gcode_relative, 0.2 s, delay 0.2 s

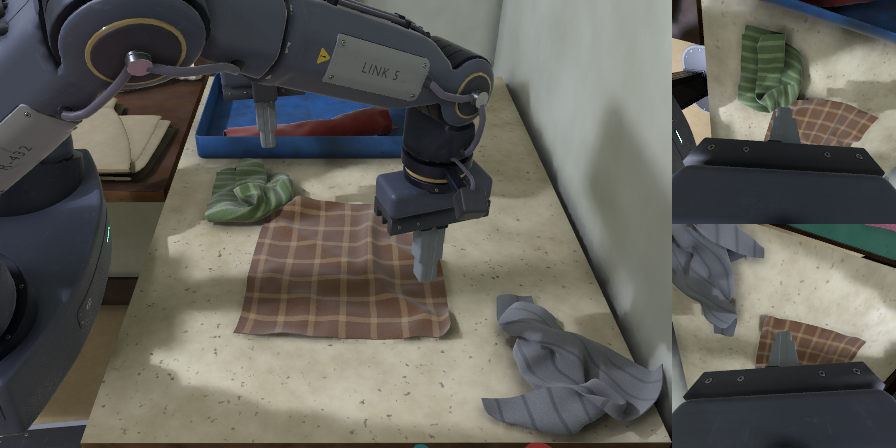R 564 -135 119, 0 0 -100, -98 -21 0, 0. L 401 178 122, 2 0 -100, 100 4 2, 0. Base. Camera 398 -712 611, 9 80 -59, 99 -11 0

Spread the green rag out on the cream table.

T1 G91 G1 X0.0 Y0.0 Z0.0 A0.0 B0.0 C0.0 S3.5
T2 G91 G1 X-18.4 Y4.3 Z-10.0 A-0.1 B-0.5 C-1.9 S3.2
